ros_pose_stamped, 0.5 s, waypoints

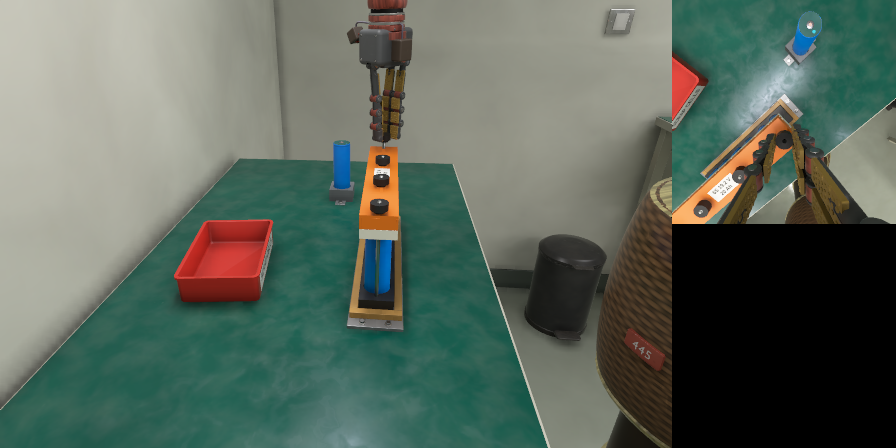R 447 -441 212, -1 0 -100, -87 -50 1, 23. Base. Camera 725 379 444, -19 -87 -45, -98 22 -1
pose: {position: {x: 0.4469, y: -0.4406, z: 0.2125}, orientation: {x: 0.866, y: -0.501, z: -0.006, w: 0.001}}
gripper: {position: 0.0228}
base: {forward: 0.0000, left: 0.0000, turn_left: 0.000}

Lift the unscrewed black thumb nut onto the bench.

pose: {position: {x: 0.4104, y: -0.4945, z: 0.2331}, orientation: {x: 0.618, y: -0.786, z: -0.002, w: 0.001}}
gripper: {position: 0.0139}
base: {forward: 0.0000, left: -0.0003, turn_left: 0.000}
